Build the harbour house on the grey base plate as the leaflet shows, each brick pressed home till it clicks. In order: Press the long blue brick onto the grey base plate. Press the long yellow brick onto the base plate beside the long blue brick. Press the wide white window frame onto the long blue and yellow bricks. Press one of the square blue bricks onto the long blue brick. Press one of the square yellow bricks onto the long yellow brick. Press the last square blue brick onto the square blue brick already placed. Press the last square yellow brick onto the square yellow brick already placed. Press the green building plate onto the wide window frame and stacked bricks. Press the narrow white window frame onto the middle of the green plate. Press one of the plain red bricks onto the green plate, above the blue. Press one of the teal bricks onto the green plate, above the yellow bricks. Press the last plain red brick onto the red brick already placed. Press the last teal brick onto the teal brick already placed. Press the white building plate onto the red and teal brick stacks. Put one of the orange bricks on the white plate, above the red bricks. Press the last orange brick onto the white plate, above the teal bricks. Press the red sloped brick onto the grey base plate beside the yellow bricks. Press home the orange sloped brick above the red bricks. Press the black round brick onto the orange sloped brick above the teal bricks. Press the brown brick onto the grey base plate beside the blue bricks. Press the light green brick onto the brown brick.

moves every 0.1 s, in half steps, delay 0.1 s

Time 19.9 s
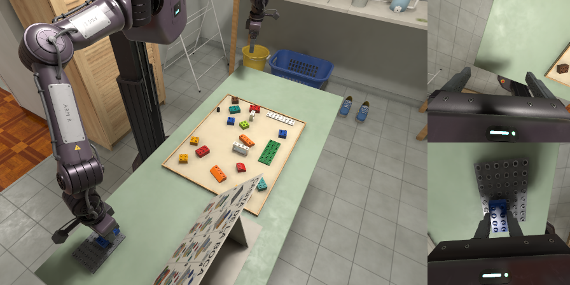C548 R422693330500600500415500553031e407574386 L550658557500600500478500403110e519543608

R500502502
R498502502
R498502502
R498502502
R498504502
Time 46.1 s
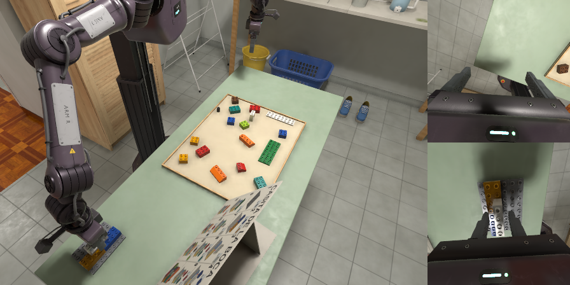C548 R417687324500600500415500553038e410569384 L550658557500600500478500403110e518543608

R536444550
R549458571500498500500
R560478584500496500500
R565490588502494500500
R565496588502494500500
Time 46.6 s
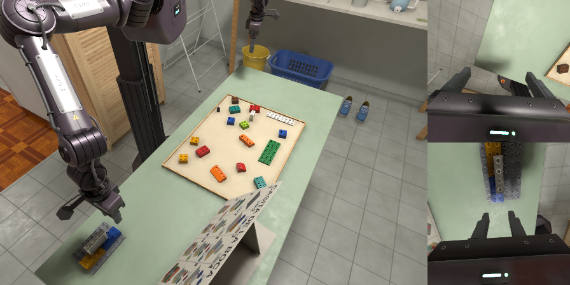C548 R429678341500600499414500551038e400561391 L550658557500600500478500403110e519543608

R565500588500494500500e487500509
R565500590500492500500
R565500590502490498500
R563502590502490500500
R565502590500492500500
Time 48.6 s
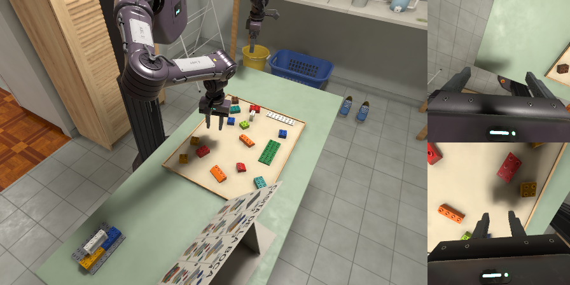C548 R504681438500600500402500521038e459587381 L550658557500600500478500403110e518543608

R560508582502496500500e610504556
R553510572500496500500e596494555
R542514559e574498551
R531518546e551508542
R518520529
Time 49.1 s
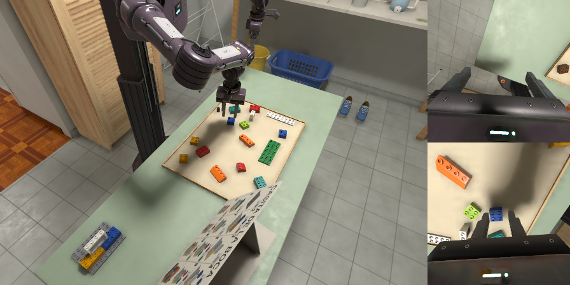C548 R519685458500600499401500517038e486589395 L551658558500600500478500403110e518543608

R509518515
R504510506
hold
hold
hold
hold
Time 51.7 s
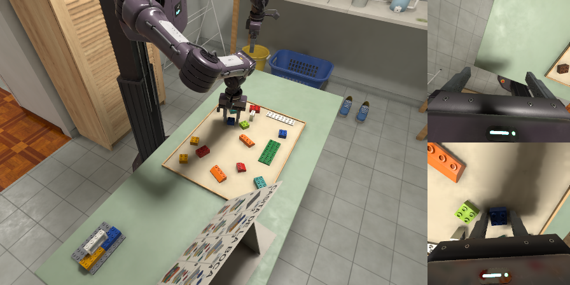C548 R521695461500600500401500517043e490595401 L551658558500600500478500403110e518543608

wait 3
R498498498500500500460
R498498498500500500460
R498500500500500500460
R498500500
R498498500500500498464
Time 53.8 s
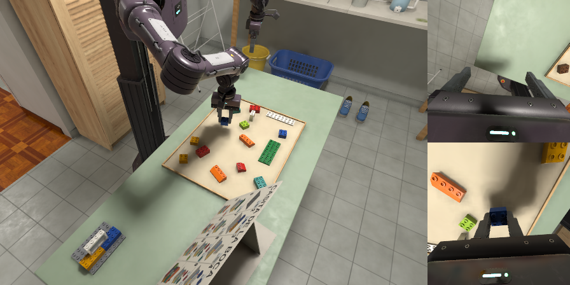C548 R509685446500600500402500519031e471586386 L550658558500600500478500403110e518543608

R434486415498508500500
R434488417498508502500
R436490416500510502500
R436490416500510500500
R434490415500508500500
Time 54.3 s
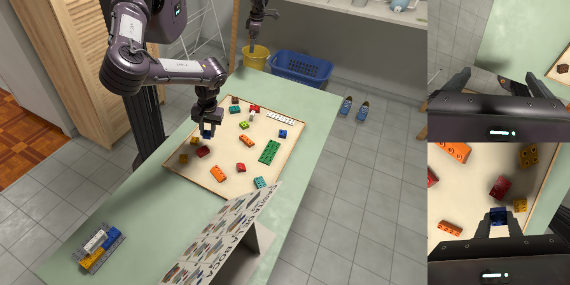C548 R493682424500600500404500527031e445580378 L550658557500600500478500403110e518543608

R436490414500508500500
R436490416500510500500
R436490416498510500500
R436490416498510500500e414482530
R436490416500510500500
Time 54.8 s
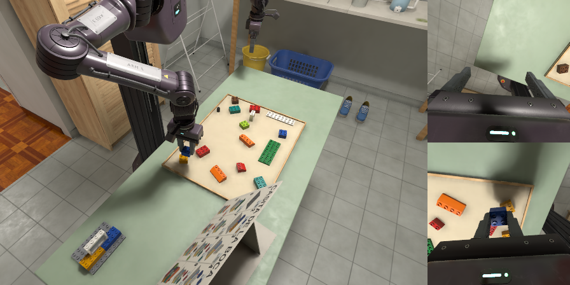C548 R476680401500600500406500535031e415571382 L550658557500600500478500403110e519543608

R436490416500510500500
R436490416500508500500
R436490416500508500500
R436490416498510500500e470490522
R436490418498510500500e473496520
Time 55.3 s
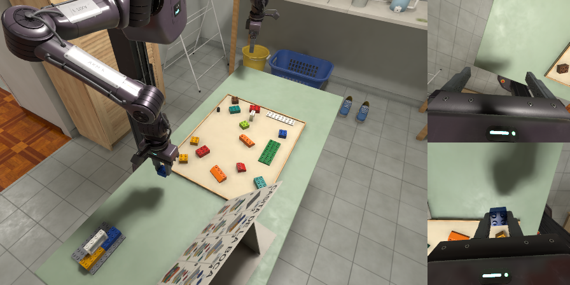C548 R458677377500600501410500543031e398566392 L550658557500600500478500403110e519543607

R436490418500510500500e483496513
R436490416500510500500
R436492416498508500500
R438494418498506500500
R442496424
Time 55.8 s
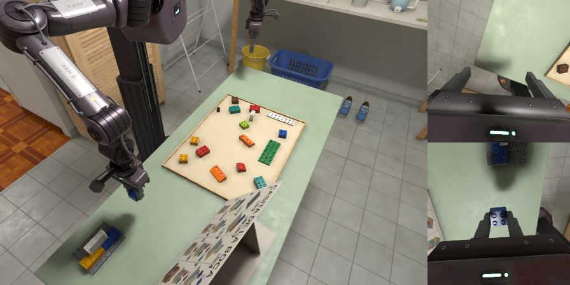C548 R438675351500600500414500551031e394564394 L550658557500600500478500403110e519543607

R447500434498502500500e513508489
R456506445498502500500
R465510458
R476514474
R487514487
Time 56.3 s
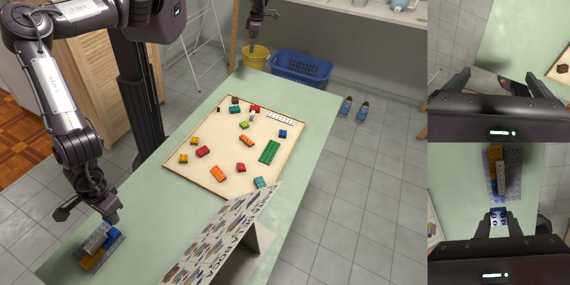C548 R426677335500600500415500553031e399566391 L550658557500600500478500403110e519543608

R496508494
hold
hold
hold
hold
hold
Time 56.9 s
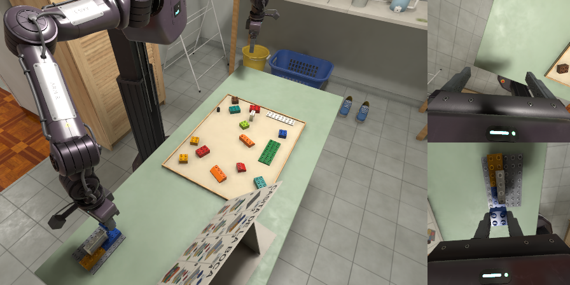C548 R425679333500600500415500553031e400567390 L550658557500600500478500403110e519543608

R500498506
hold
hold
R498498502502500500500
hold
R498502502
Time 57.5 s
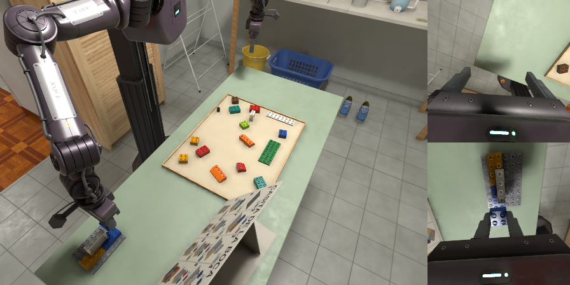C548 R425679334500600500415500553031e400567390 L550658557500600500478500403110e519543608

R498516502
R498532502498502500500
R498540500
R498538498
R498526498
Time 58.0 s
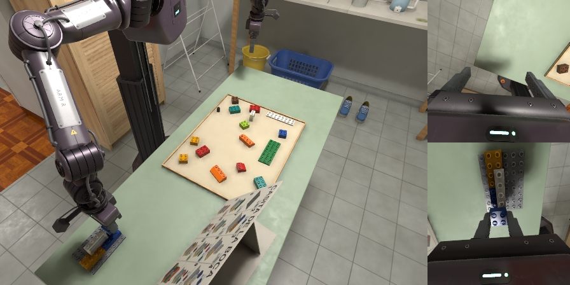C548 R425686333500600500416500554031e404569388 L550658557500600500478500403110e519543608

R496514500
R496506500
R498504502
R500502502
R498504502
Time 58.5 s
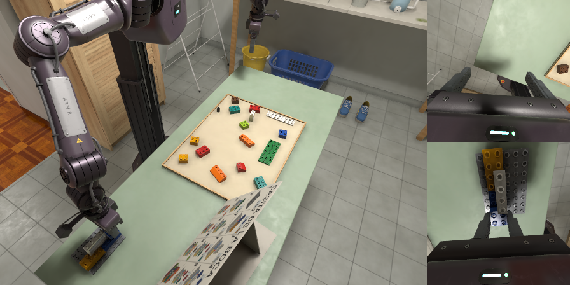C548 R425690333500600500416500554031e405570387 L550658557500600500478500403110e518543608

R498506502
R498510502
R498514502
R498516502
hold
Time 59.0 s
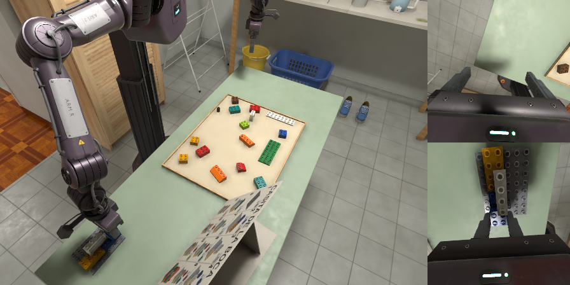C548 R425691333500600500416500554031e407571386 L550658558500600500478500403110e519543607

hold
R498508502
R498502502
R498500502
hold
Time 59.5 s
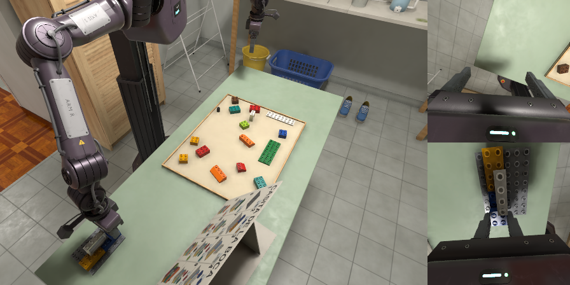C548 R425692333500600500416500554031e406571386 L550658557500600500478500403110e519543607

hold
R498498502
hold
hold
hold
R498498502500500500523
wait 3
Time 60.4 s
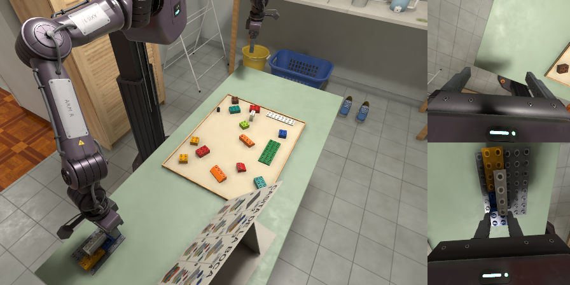C548 R425691333500600500416500554031e406571386 L550658557500600500478500403110e518543608

hold
hold
R500496502
R500482504
R503464508
R516458533500496500500
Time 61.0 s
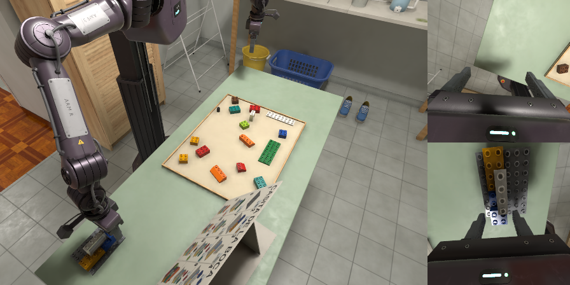C548 R425690333500600500416500554054e405570387 L550658557500600500478500403110e518543608

R535460562500492500500
R548470583500486500500
R557482590502480500500e471492520
R557490592502476500500
R559496592500474498500
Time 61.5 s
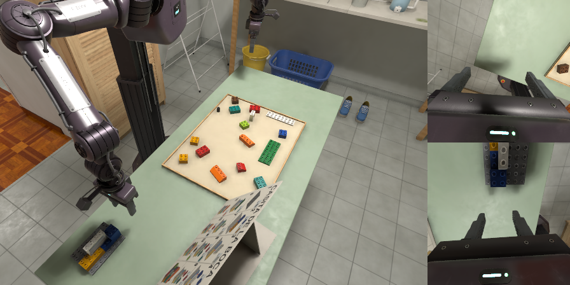C548 R437681352500600500409500542054e395565394 L550658557500600500478500403110e519543607

R557500592500474500500
R557500592502474500500
R557500594502474500500e513508489
R557500594500474500500e519514485
R557502594500474500500e528512478
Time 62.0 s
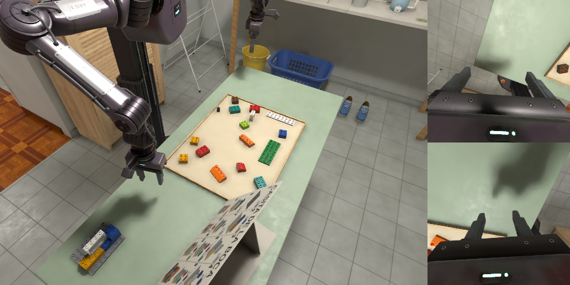C548 R454681377500600500402500518054e398565392 L550658557500600500478500403110e519543607

R557506592500476500500e544518471
R552510586500480500500
R548510579502484500500
R539512565502490500500
R530516550500496498500
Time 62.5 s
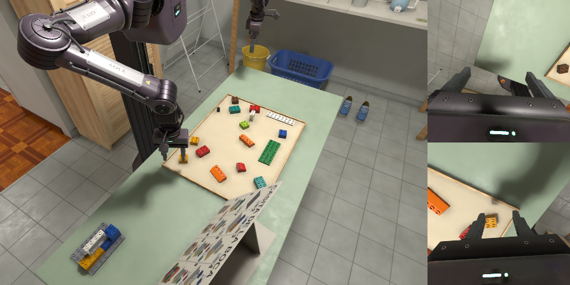C548 R469683401499600500400499498054e412571384 L551658557500600500478500403110e518543608

R518518533500498498500
R509518519
R503512510
hold
hold
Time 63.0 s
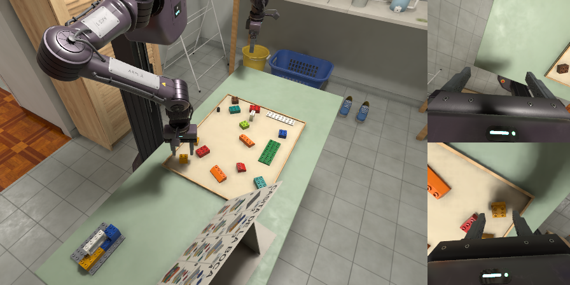C548 R473688407500600500400500497054e418573381 L550658557500600500478500403110e518543608

hold
hold
R500510500
R500522500500502500500
R498528502
R498528502
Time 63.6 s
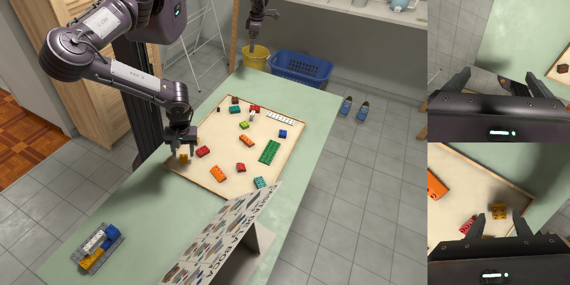C548 R473691407500600500400500498054e421574380 L550658557500600500478500403110e518543608

R498522502
R498512500
R498504502
R498500502
R498500502
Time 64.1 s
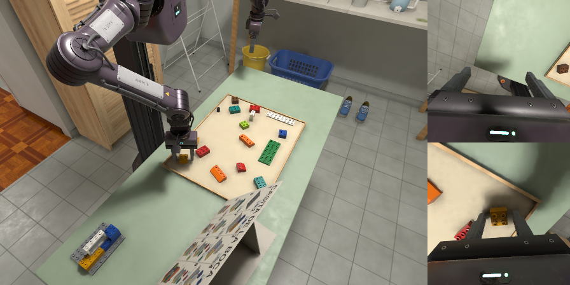C548 R473695407500600500400500498054e423575380 L550658557500600500478500403110e518543608

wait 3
R498498500500500500460
R498498500500500500460
R500498500500500500460
hold
hold
R498500502500500500460
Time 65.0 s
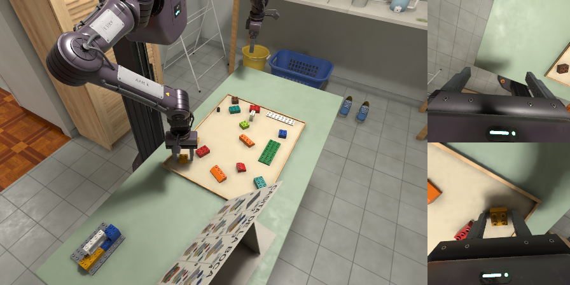C548 R473696407500600500400500498035e423576380 L550658557500600500478500403110e518543608

R498500502500500500469
hold
R496490498
R492470495
R482458475500502500500
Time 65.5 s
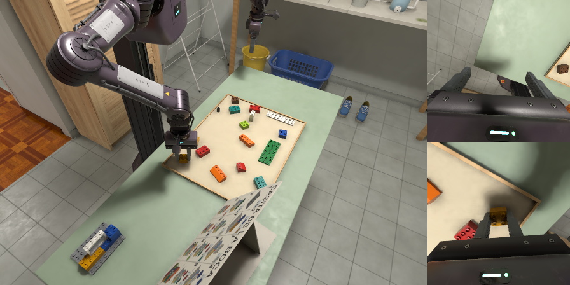C548 R473695407500600500400500498031e423575380 L550658557500600500478500403110e518543608

R464458446498504500500
R451464427500508500500e420470532
R444470418500514500500
R442476414500518500500
R441482410500518500500
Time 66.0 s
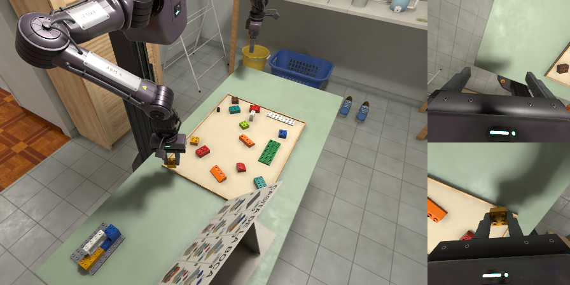C548 R462685392500600500400500505031e405568387 L550658557500600500478500403110e518543608

R443484410500518500500e464488525
R443484412498520500500e471494520
R441484412498520500500e483494513
R439486412500520500500e492494507
R441486412500520500500e496500502
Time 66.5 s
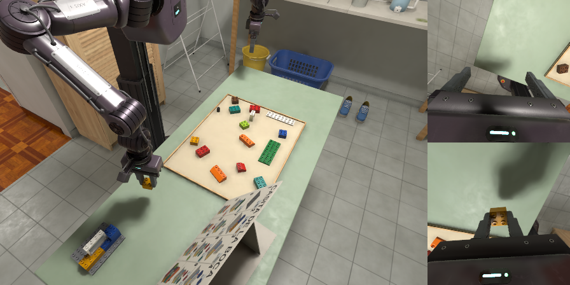C548 R445680364500600500403500525031e395563394 L550658557500600500478500403110e518543608

R443484410498520500500
R443486412498520500500
R441486412498520500500
R441486412498518500500
R441488412500518500500
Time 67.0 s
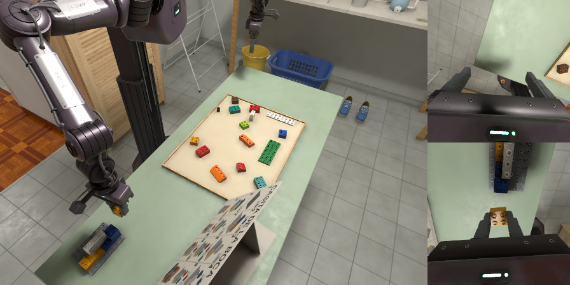C548 R429676338500600500410500543031e399564391 L550658557500600500478500403110e519543607

R444492416500516500500
R448496422498512500500
R455502433498508502500
R462506447
R473510462
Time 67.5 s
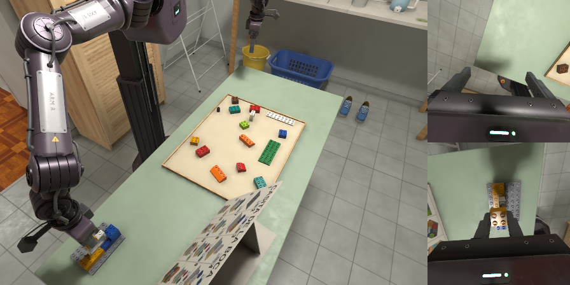C548 R415676317500600501415500553031e413570383 L550658557500600500478500403110e519543608

R482512477
R489510491
hold
R498498502
hold
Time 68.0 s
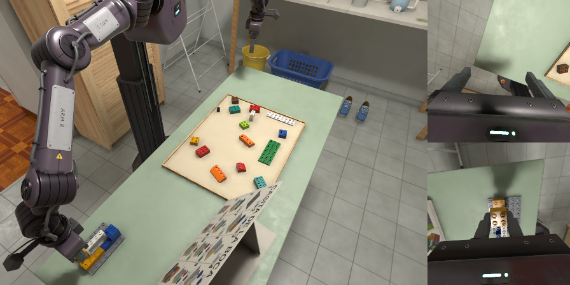C548 R412679312500600500415499553031e417573382 L550658557500600500478500403110e518543608

hold
R498502500
R496508498
R496520500
R498530502
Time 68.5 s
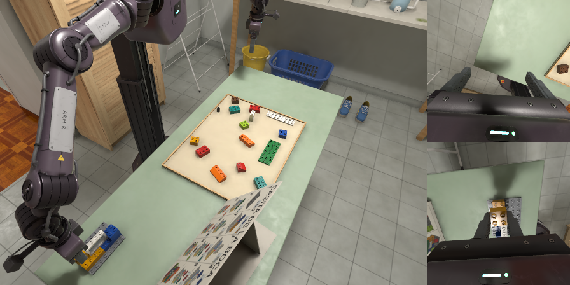C548 R411680311500600500415500553031e418573381 L550658557500600500478500403110e519543608

R500534504
R500534504
R500524506
R500512506
R500506506
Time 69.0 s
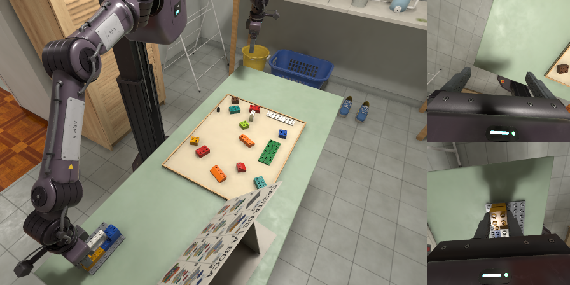C548 R412689312500600500415500553031e422576380 L550658557500600500478500403110e519543608

R500502504
R500502502
R500502502
R498506504
R498512504
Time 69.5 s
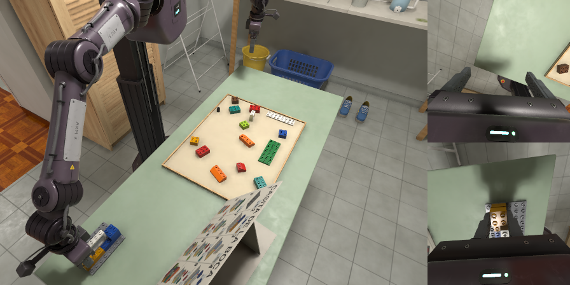C548 R412690312500600500415500553031e423577380 L550658557500600500478500403110e519543608

R498518502
R500522504500500500500
R500522504
hold
R500516504
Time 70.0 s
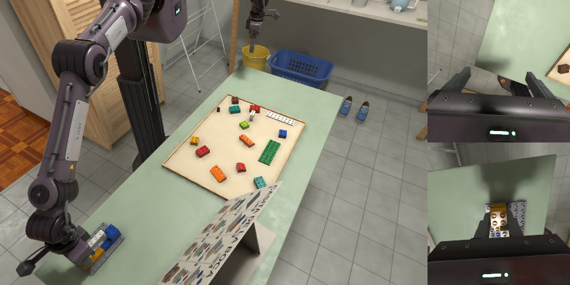C548 R412690312500600500416500554031e425579380 L551659558500600500478500403110e519543607

R500510504
R500508504
hold
hold
hold
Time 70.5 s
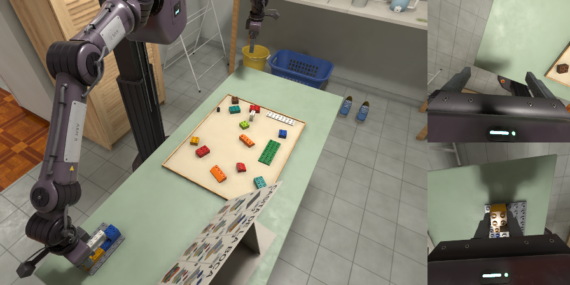C548 R412691312500600500416500554031e424578380 L550658557500600500478500403110e519543607

R500502504
R500504504
R500510502
R500516504
hold
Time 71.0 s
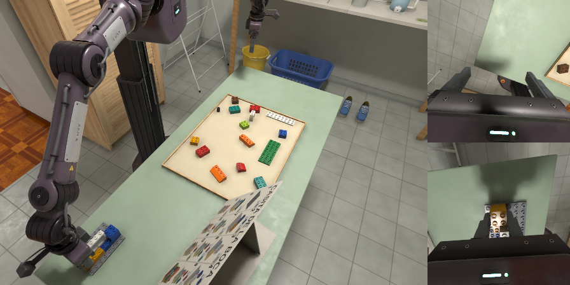C548 R412691312500600500416500554031e425578380 L550658558500600500478500403110e519543607

hold
R502508502
R502502504
R502500504
hold
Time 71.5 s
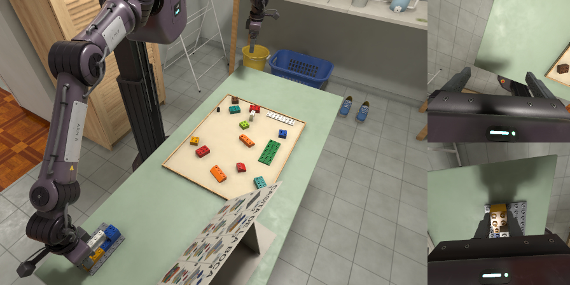C548 R412692312500600500415500553031e424578380 L550658557500600500478500403110e519543607

hold
hold
R498498502500500500500
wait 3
R500498504500500500523
hold
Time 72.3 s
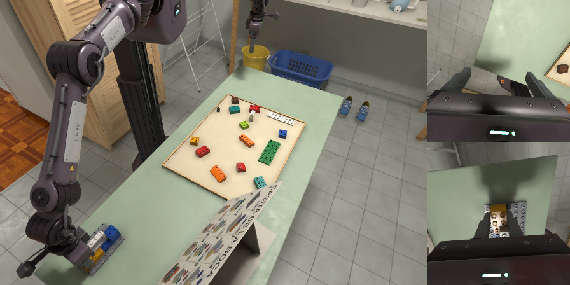C548 R412692312500600500415500553031e424578380 L550658557500600500478500403110e519543608

hold
hold
hold
hold
hold
